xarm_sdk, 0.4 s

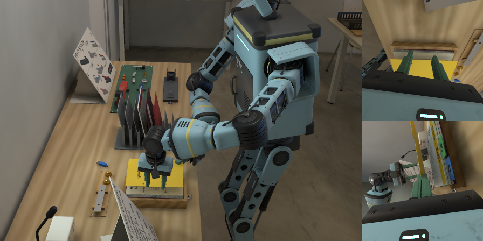R 371 206 881, 75 65 -9, -2 -11 -99, 0. L 478 360 906, -2 -15 -99, 94 -35 3, 45. Base. Camera 633 1624 1916, -16 -85 -51, -99 16 4
right.set_servo_cartesian([371.4, 205.6, 880.9, -95.0, -4.4, -48.7])
right.set_gripper_position(2)
left.set_servo_cartesian([478.1, 359.6, 906.4, 178.4, 8.4, 69.4])
left.set_gripper_position(346)
base.move(0.0, 0.0, 0.0)

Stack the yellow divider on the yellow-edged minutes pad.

right.set_servo_cartesian([371.5, 209.6, 868.1, -95.2, -4.5, -48.6])
right.set_gripper_position(3)
left.set_servo_cartesian([478.2, 359.5, 906.1, 178.4, 8.4, 69.4])
base.move(-0.2, 0.0, 0.0)
